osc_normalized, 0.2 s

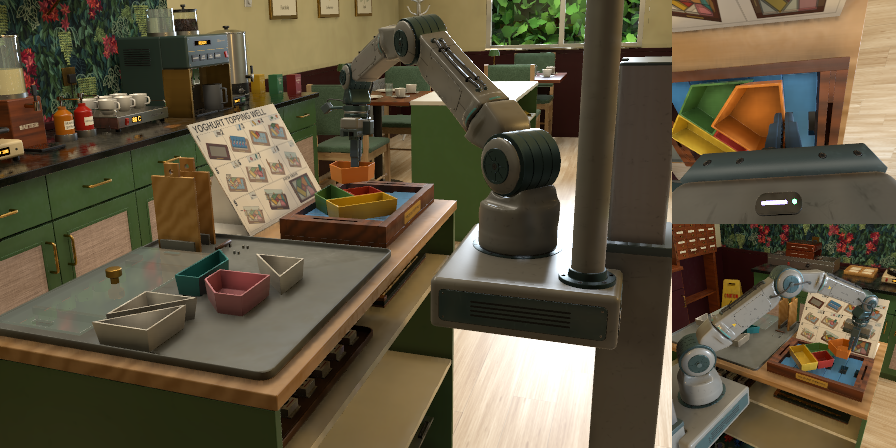R 548 -409 122, 0 10 -99, 2 -99 -10, 3. Base. Camera -136 1302 493, 38 -88 -28, -92 -39 -4

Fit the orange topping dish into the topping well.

[-0.004, 0.005, -0.055, -0.023, -0.005, 0.000, 1.00, 0.000, 0.000, 0.000]
